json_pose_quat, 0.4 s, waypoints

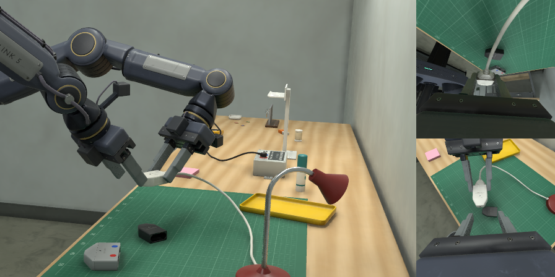R 495 -94 132, 45 45 -77, 70 -71 -1, 56. L 554 -21 118, -50 -46 -73, 67 -74 1, 39. Camera 605 -1149 422, 3 98 -20, 100 -3 4
{"right": {"position": [0.495, -0.094, 0.132], "rotation": [0.132, -0.870, -0.357, -0.312], "gripper": 0.056}, "left": {"position": [0.554, -0.021, 0.118], "rotation": [0.135, 0.869, 0.335, -0.339], "gripper": 0.039}}

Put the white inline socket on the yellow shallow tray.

{"right": {"position": [0.451, -0.133, 0.162], "rotation": [0.132, -0.870, -0.357, -0.313]}, "left": {"position": [0.531, 0.066, 0.123], "rotation": [0.075, 0.939, 0.132, -0.309], "gripper": 0.030}}
